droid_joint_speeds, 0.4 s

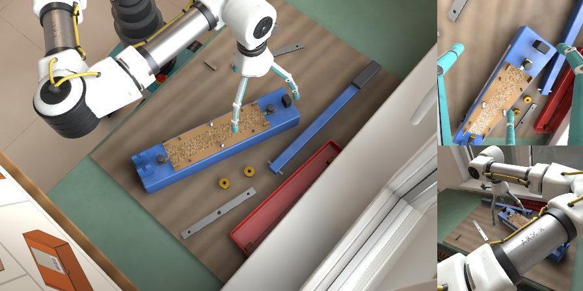R joints 109 46 -90 122 95 -93 102, 556 -148 116, 9 -2 -100, 89 -45 9, 175, tips 0 -96 200, 83 48 200, -83 48 200. Torso joints 238. Base. Camera 818 -594 1136, -24 27 -93, 82 57 -5

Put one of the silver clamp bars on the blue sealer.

[0.09, 0.17, -0.01, -0.07, 0.02, -0.06, -0.28, 0.12, 0.000, 0.039, -0.001, -0.033, -0.019, -0.001, 0.032, -0.018, 0.000, 0.004, 0.000, 0.000, 0.000]
